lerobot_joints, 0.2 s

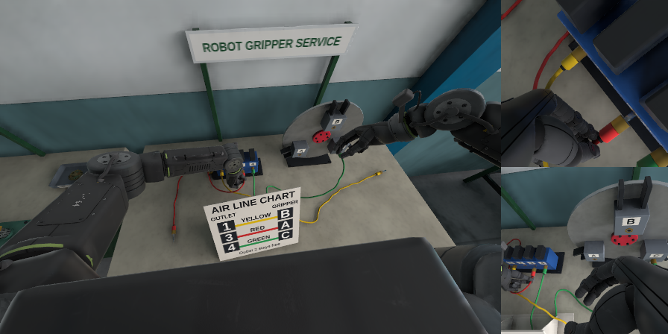R joints 93 98 -93 128 -73 62 -120, 366 -283 345, -27 71 -65, 83 -17 -53, 27, tips 13 19 104, 20 59 106, 5 59 105, -8 34 55, -18 33 50. L joints 64 16 -101 82 67 -68 166, 464 -15 59, 4 -63 -78, 5 -78 63, 0, tips 13 -31 105, 21 -44 106, 6 -44 106, -9 -33 52, -17 -33 47. Torso joints 866. Base. Camera 122 -10 702, 53 -6 -85, -12 -99 0
{"right_j1.pos": 92.6, "right_j2.pos": 97.9, "right_j3.pos": -92.6, "right_j4.pos": 127.5, "right_j5.pos": -72.7, "right_j6.pos": 61.5, "right_j7.pos": -119.9, "right_grip.pos": 34, "right_thumb_x.pos": 12.8, "right_thumb_y.pos": 19.3, "right_thumb_z.pos": 104.1, "right_index_x.pos": 19.9, "right_index_y.pos": 59.3, "right_index_z.pos": 105.5, "right_middle_x.pos": 5.1, "right_middle_y.pos": 59.1, "right_middle_z.pos": 105.0, "right_ring_x.pos": -8.2, "right_ring_y.pos": 33.7, "right_ring_z.pos": 55.3, "right_little_x.pos": -17.6, "right_little_y.pos": 33.3, "right_little_z.pos": 50.0, "left_j1.pos": 64.4, "left_j2.pos": 16.1, "left_j3.pos": -101.2, "left_j4.pos": 81.9, "left_j5.pos": 67.1, "left_j6.pos": -67.7, "left_j7.pos": 166.0, "left_grip.pos": 0, "left_thumb_x.pos": 12.8, "left_thumb_y.pos": -31.2, "left_thumb_z.pos": 105.2, "left_index_x.pos": 20.8, "left_index_y.pos": -43.7, "left_index_z.pos": 106.0, "left_middle_x.pos": 5.9, "left_middle_y.pos": -43.7, "left_middle_z.pos": 105.8, "left_ring_x.pos": -8.5, "left_ring_y.pos": -33.4, "left_ring_z.pos": 51.8, "left_little_x.pos": -17.4, "left_little_y.pos": -32.7, "left_little_z.pos": 47.1, "t1.pos": 866.3, "forward.pos": 0.0, "left.pos": 0.0, "turn_left.pos": 0.0}

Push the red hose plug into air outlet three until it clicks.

{"right_j1.pos": 92.6, "right_j2.pos": 97.9, "right_j3.pos": -92.6, "right_j4.pos": 127.4, "right_j5.pos": -72.7, "right_j6.pos": 61.5, "right_j7.pos": -120.0, "right_grip.pos": 34, "right_thumb_x.pos": 12.8, "right_thumb_y.pos": 19.4, "right_thumb_z.pos": 104.2, "right_index_x.pos": 19.4, "right_index_y.pos": 59.8, "right_index_z.pos": 104.9, "right_middle_x.pos": 5.1, "right_middle_y.pos": 58.9, "right_middle_z.pos": 105.0, "right_ring_x.pos": -8.3, "right_ring_y.pos": 33.7, "right_ring_z.pos": 54.5, "right_little_x.pos": -17.6, "right_little_y.pos": 32.7, "right_little_z.pos": 50.4, "left_j1.pos": 64.4, "left_j2.pos": 15.9, "left_j3.pos": -101.1, "left_j4.pos": 81.5, "left_j5.pos": 67.2, "left_j6.pos": -67.7, "left_j7.pos": 165.8, "left_grip.pos": 0, "left_thumb_x.pos": 15.7, "left_thumb_y.pos": -59.7, "left_thumb_z.pos": 92.2, "left_index_x.pos": 16.2, "left_index_y.pos": -29.3, "left_index_z.pos": 100.2, "left_middle_x.pos": 4.1, "left_middle_y.pos": -31.1, "left_middle_z.pos": 99.2, "left_ring_x.pos": -8.6, "left_ring_y.pos": -33.5, "left_ring_z.pos": 50.4, "left_little_x.pos": -17.4, "left_little_y.pos": -32.7, "left_little_z.pos": 45.7, "t1.pos": 866.3, "forward.pos": 0.1, "left.pos": 0.0, "turn_left.pos": 0.0}
